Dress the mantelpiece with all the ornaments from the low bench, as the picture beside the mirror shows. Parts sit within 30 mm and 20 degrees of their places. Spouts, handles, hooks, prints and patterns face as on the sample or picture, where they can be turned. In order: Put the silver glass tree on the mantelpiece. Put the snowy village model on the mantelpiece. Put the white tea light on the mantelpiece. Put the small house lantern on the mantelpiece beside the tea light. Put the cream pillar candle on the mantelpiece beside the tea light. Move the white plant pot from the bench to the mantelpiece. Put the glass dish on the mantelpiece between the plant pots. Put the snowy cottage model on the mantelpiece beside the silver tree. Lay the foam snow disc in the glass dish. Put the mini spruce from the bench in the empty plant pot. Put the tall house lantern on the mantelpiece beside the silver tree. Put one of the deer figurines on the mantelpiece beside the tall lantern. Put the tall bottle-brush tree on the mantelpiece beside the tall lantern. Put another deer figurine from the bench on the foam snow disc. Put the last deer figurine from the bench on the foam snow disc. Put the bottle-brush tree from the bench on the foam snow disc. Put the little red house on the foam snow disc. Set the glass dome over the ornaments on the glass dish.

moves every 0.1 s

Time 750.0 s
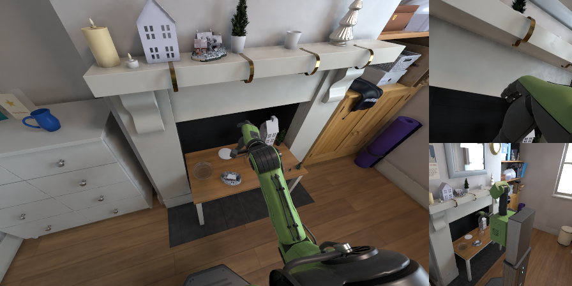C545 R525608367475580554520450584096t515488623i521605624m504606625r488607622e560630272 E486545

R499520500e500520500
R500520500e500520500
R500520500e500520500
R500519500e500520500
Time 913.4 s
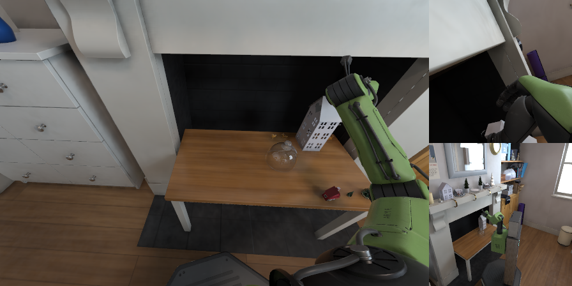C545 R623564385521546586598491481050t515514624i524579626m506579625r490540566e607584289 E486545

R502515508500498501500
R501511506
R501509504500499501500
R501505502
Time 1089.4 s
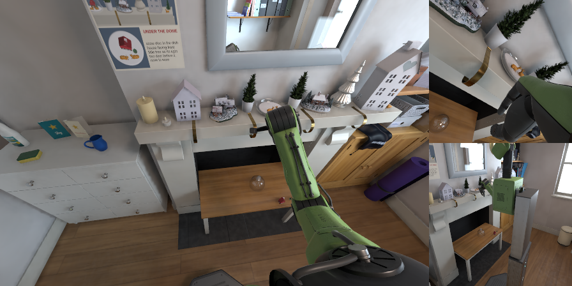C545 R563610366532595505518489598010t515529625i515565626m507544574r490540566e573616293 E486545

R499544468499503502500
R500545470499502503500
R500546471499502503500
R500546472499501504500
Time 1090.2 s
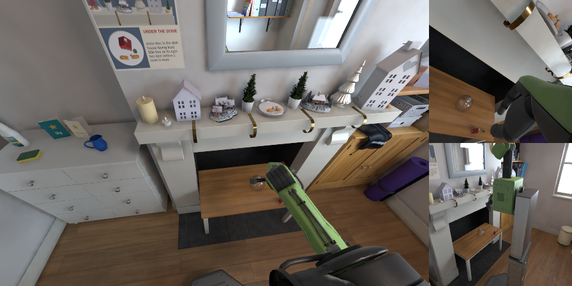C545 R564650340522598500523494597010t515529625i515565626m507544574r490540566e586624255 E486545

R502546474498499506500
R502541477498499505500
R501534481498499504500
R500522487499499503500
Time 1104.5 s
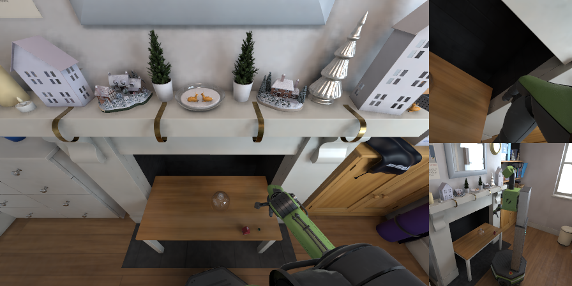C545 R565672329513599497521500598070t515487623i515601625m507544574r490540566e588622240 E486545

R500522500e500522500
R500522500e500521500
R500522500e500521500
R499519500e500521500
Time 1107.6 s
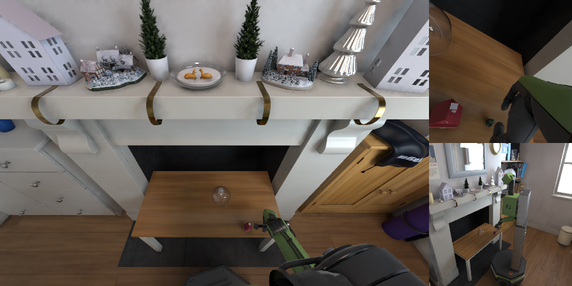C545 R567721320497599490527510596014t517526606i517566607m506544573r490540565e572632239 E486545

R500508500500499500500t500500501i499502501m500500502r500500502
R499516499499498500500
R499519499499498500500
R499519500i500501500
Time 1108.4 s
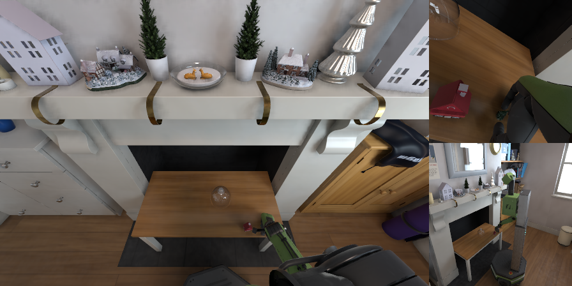C545 R566732319498599489524511596015t517526607i517568608m506544574r490540566e567634245 E486545

R500504500
hold
Rt500504500i500496501
Rt501505500
Ri501495500
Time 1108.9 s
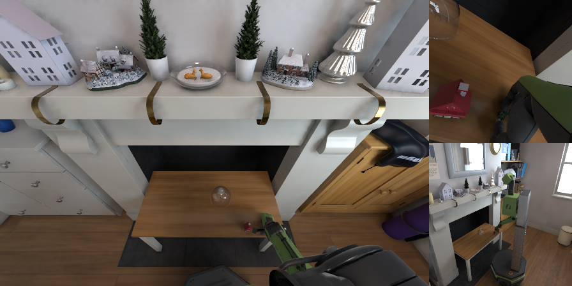C545 R566732320497599489524511597011t517529607i517565608m506544574r490540566e566634245 E486545

Ri501495500
Rt500501500i501495500
Rt500502500i500495500
Rt500503500i500495500
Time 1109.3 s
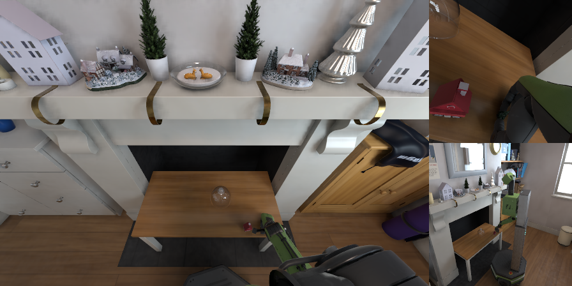C545 R566733319498599489524511597005t518532607i518559608m506544574r490540566e566634245 E486545

Rt500504500i500495500
Rt500500499i500499499m500500499r500500499
Rt500501498i500498498m500500497r500500497
hold
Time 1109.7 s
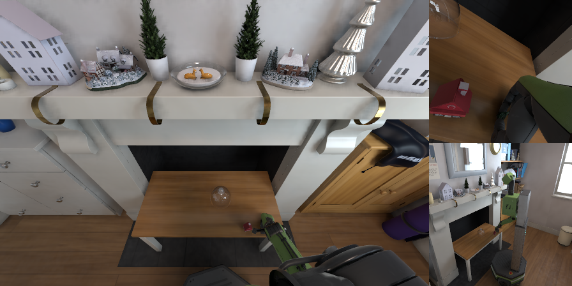C545 R566733319498599489524511596004t517532606i518558607m506544573r490540565e566634245 E486545

Rt500504498i500497499m500500497r500500497
Rt500503499m500500497r500500497
Rm500500497r500500497
Rm500500497r500501498
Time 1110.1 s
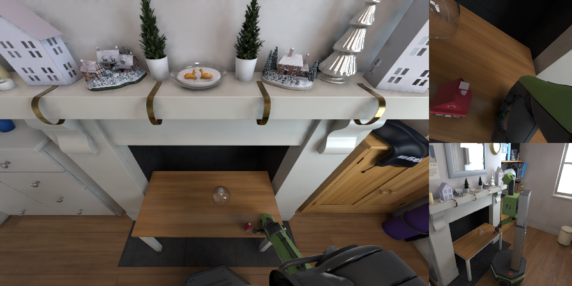C545 R566733319498599489524511596003t517533606i518558608m507544569r490540561e566634245 E486545

hold
R500497500
R500493500i501496499m500500499r500501499
R500490500
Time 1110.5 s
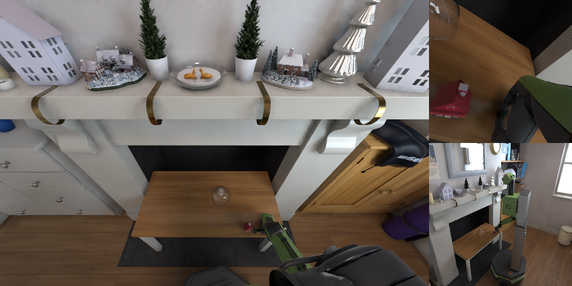C545 R566731319498599489524511596002t517534606i518558608m507544567r490541560e567634244 E486545

R500489499500501500500
R500487500
R500487500500501500500
R499491500
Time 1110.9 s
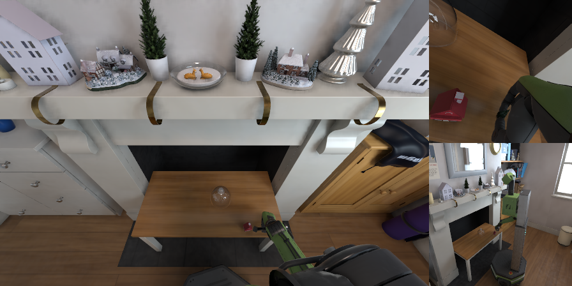C545 R566726319498599489525511596002t517534606i519558608m507544566r490542559e570633241 E486545

hold
R500500500
hold
hold
R500497500
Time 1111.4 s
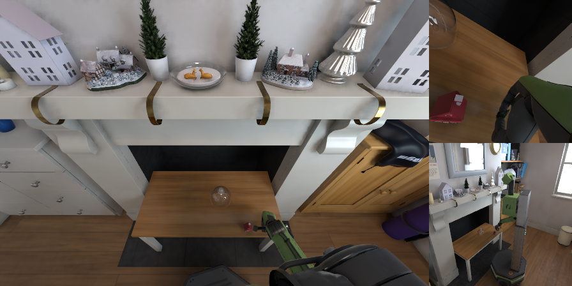C545 R566725319498599489525511596002t517534606i519558608m507544566r490542559e570633240 E486545

R500493500e500494500
R500489500e499488500
R500485500e499484501
R500481500e500481500
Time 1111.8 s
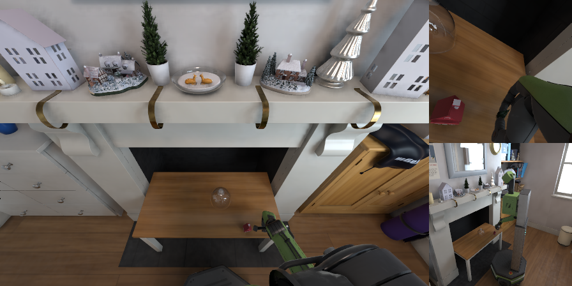C545 R566725319498599489525511596002t517534606i519558608m507544566r490542559e570633240 E486545

R500477500e501479499
R500474500e502478497
R500476500e502478498
R500479500e500479500
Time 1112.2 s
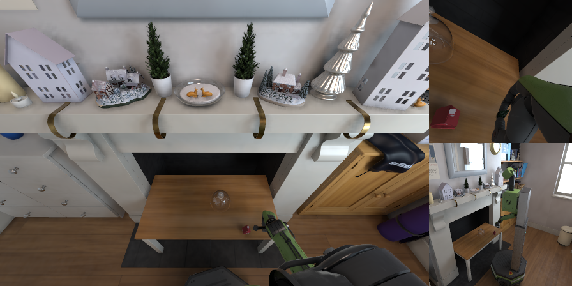C545 R566723319498599489525511596002t517534606i519558608m507544566r490542559e571632239 E486545

R499479500e500479500
R499478500e500479499
R500480500t501501500i501496497e500480500
R500480500e500480500
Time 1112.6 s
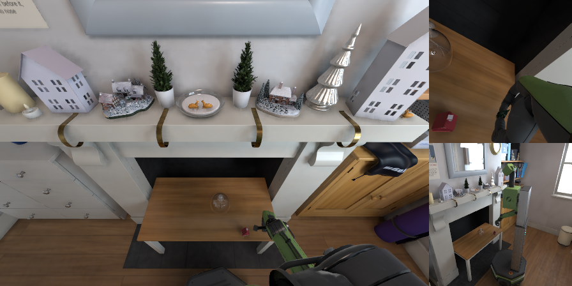C545 R566723319498599489525511596002t518533606i519558608m507544566r490542559e571632239 E486545

R500480500e500480500
R500479500e500479500
R500478500e500479500
R500479500e500479500
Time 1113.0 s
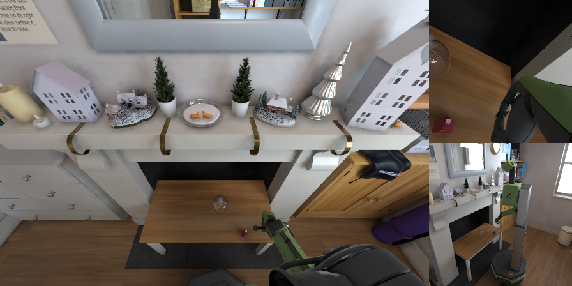C545 R566723319498599489525511596003t518533607i519557607m507544566r490542559e571632239 E486545

R500480500e500479500
R500480500e500480501
R500480500e500480500
R500479500e500480500
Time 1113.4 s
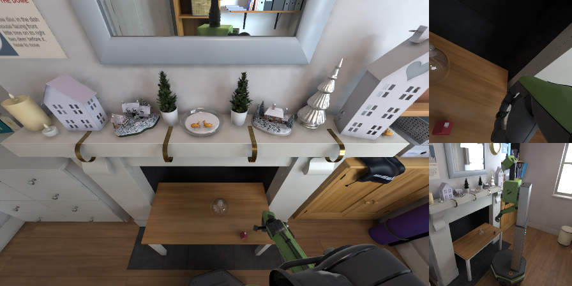C545 R566723319498599489525511596003t518533607i519557607m507544566r490542559e571632239 E486545

R500479500e500479500
R500480500e500479501
R500479500e500479500
R500479500e500479500
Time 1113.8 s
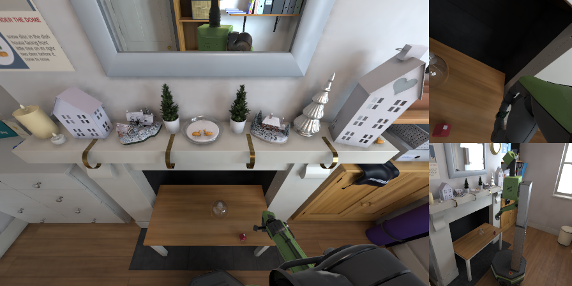C545 R566723319498599489525511596003t518533607i519557607m507544566r490542559e571632239 E486545

R500479500e500479500
R500478501e500479500
R500478500e500479500
R500481500e499479501
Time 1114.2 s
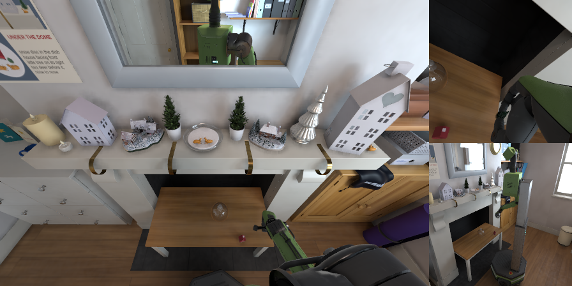C545 R566723319498599489525511596003t518533607i519557607m507544566r490542559e571632239 E486545

R500485500e497480503
R500489500e498486503
R500494500e499493501
hold
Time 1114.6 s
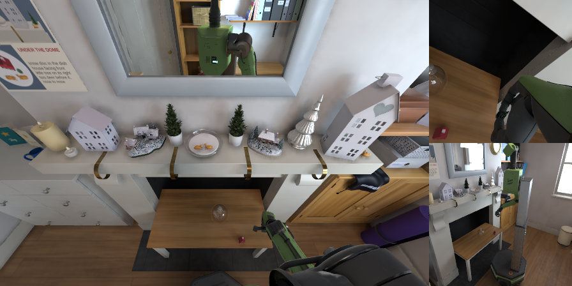C545 R566725319498599489525511596003t518533607i519557607m507544566r490542559e570633241 E486545

hold
hold
B494500502
B480500504
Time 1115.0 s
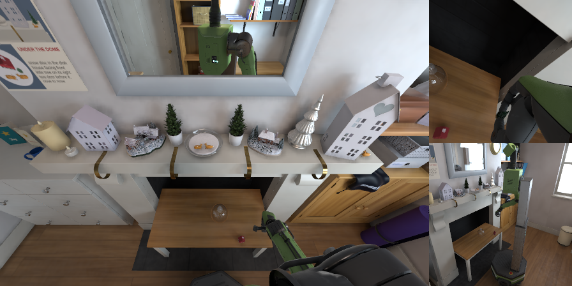C545 R566725318498599489525511596003t518533607i519557607m507544566r490542559e570633240 E486545

B465500506
B453500508
B447499510
B445499511
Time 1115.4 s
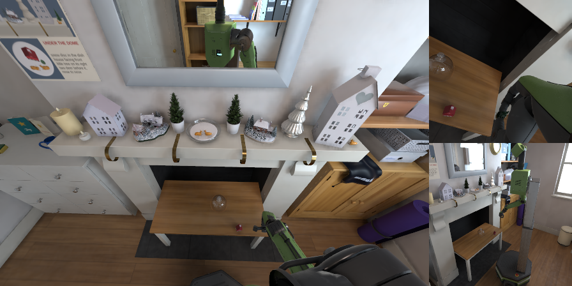C545 R566725320498599489525511596003t518533607i519557607m507544566r490542559e569633244 E486545

B450500509
B459500506
B472500506
B488500503
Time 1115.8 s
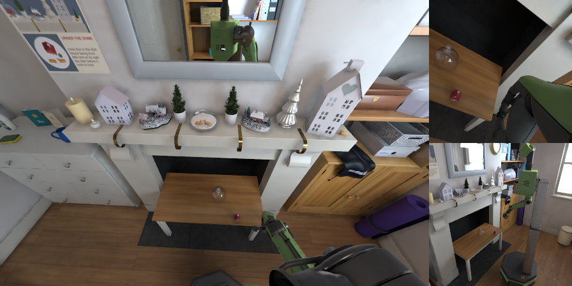C544 R566725320497599490525511596003t518533607i519557607m507544566r490542559e569633243 E486545

hold
hold
Rt501503498i500497499
hold
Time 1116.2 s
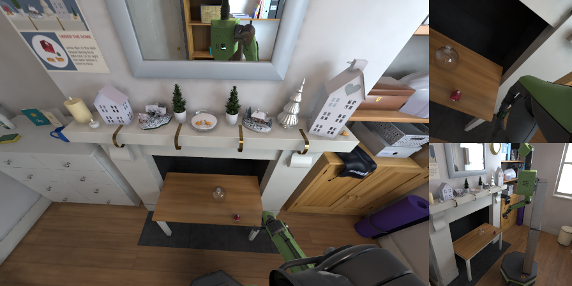C545 R566725319498599489525511596003t519533607i519558608m507544566r490542559e570633239 E486545

hold
R494490503500499500500
R488479508501498500500
R483468510501496499500
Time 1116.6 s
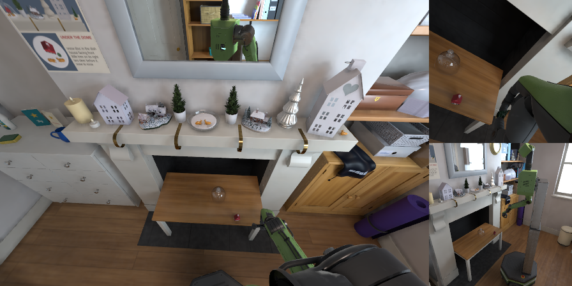C545 R563719321498599490523510597002t519533606i519558608m507544566r490542559e570632239 E486545

R479459509502495499500
R477455508502496500500
R477454508502496500500t499502499i500496498
R476455510502495500500
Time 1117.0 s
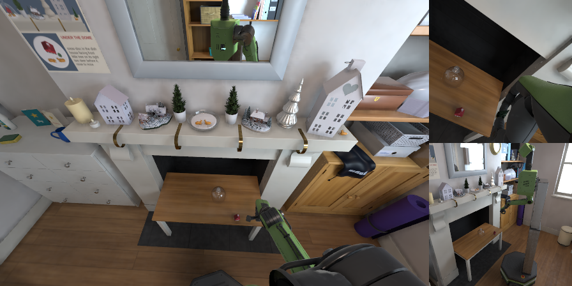C545 R554699326500600493517507598002t519533606i518558608m507544566r490542559e572632236 E486545

R476455510502495499500
R477455510502495500500
R477454509503496500500
R477454509503496500500
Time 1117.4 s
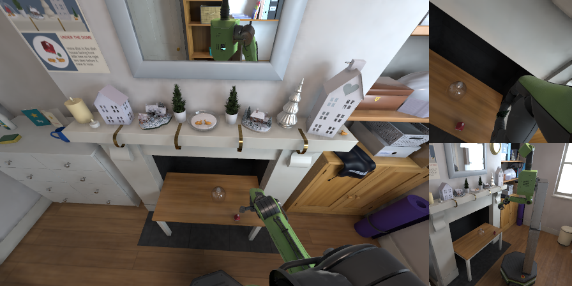C545 R544679330501600498510502599002t518533606i518558608m507544566r490542559e570633237 E486545

R477455509503495500500
R477455510503495500500
R478454510502495500500
R478454510502495500500
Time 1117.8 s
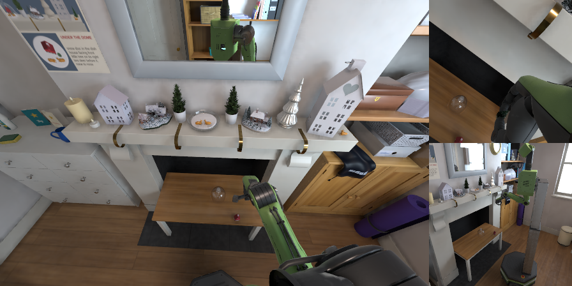C545 R534658334501600502502498600002t518533606i518558608m507544566r490542559e563635244 E486545

R478454511503495500500
R478454512503495501500
R479455512503495501500
R479455513503494501500
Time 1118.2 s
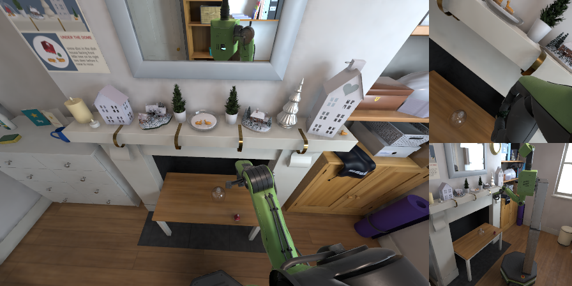C545 R525638339500600507495493600002t518533606i518558608m507544566r490542559e552637257 E486545

R479455515503494501500
R480455517503494501500
R480457520502494501500
R480460525502494501500
